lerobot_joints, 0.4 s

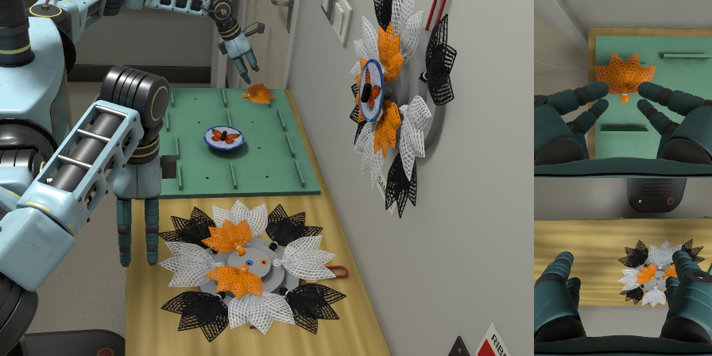R joints 3 99 38 142 -50 106 151, 249 -262 301, 0 0 -100, 0 100 0, 112, tips 19 -66 131, 19 66 131, -19 66 131, -19 -66 131. L joints 88 75 -103 63 -76 47 -106, 564 585 89, 50 0 -87, 1 -100 0, 28, tips 19 22 109, 19 -22 109, -19 -27 131, -19 27 131. Torso joints 685. Base. Camera 262 -923 926, 20 76 -62, 98 -16 11
{"right_j1.pos": 3.0, "right_j2.pos": 99.2, "right_j3.pos": 38.2, "right_j4.pos": 142.5, "right_j5.pos": -50.4, "right_j6.pos": 105.6, "right_j7.pos": 151.1, "right_grip.pos": 100, "right_thumb_x.pos": 18.6, "right_thumb_y.pos": -65.9, "right_thumb_z.pos": 131.2, "right_index_x.pos": 18.6, "right_index_y.pos": 65.7, "right_index_z.pos": 131.2, "right_middle_x.pos": -18.6, "right_middle_y.pos": 65.7, "right_middle_z.pos": 131.2, "right_ring_x.pos": -18.6, "right_ring_y.pos": -65.7, "right_ring_z.pos": 131.2, "left_j1.pos": 87.5, "left_j2.pos": 74.5, "left_j3.pos": -102.6, "left_j4.pos": 62.8, "left_j5.pos": -75.6, "left_j6.pos": 47.2, "left_j7.pos": -106.0, "left_grip.pos": 25, "left_thumb_x.pos": 18.6, "left_thumb_y.pos": 22.1, "left_thumb_z.pos": 109.2, "left_index_x.pos": 18.6, "left_index_y.pos": -21.7, "left_index_z.pos": 109.0, "left_middle_x.pos": -18.6, "left_middle_y.pos": -27.0, "left_middle_z.pos": 131.0, "left_ring_x.pos": -18.6, "left_ring_y.pos": 26.8, "left_ring_z.pos": 130.8, "t1.pos": 684.9, "forward.pos": 0.0, "left.pos": 0.0, "turn_left.pos": 0.0}

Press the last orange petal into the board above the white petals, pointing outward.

{"right_j1.pos": 3.0, "right_j2.pos": 99.2, "right_j3.pos": 38.2, "right_j4.pos": 142.5, "right_j5.pos": -50.4, "right_j6.pos": 105.6, "right_j7.pos": 151.1, "right_grip.pos": 100, "right_thumb_x.pos": 18.6, "right_thumb_y.pos": -65.8, "right_thumb_z.pos": 131.2, "right_index_x.pos": 18.6, "right_index_y.pos": 65.7, "right_index_z.pos": 131.2, "right_middle_x.pos": -18.6, "right_middle_y.pos": 65.7, "right_middle_z.pos": 131.2, "right_ring_x.pos": -18.6, "right_ring_y.pos": -65.7, "right_ring_z.pos": 131.2, "left_j1.pos": 86.1, "left_j2.pos": 73.7, "left_j3.pos": -102.8, "left_j4.pos": 62.0, "left_j5.pos": -74.8, "left_j6.pos": 45.8, "left_j7.pos": -106.3, "left_grip.pos": 25, "left_thumb_x.pos": 18.6, "left_thumb_y.pos": 21.9, "left_thumb_z.pos": 108.7, "left_index_x.pos": 18.6, "left_index_y.pos": -21.2, "left_index_z.pos": 108.5, "left_middle_x.pos": -18.6, "left_middle_y.pos": -27.4, "left_middle_z.pos": 130.4, "left_ring_x.pos": -18.6, "left_ring_y.pos": 26.9, "left_ring_z.pos": 130.3, "t1.pos": 684.9, "forward.pos": 0.0, "left.pos": -0.1, "turn_left.pos": 0.0}
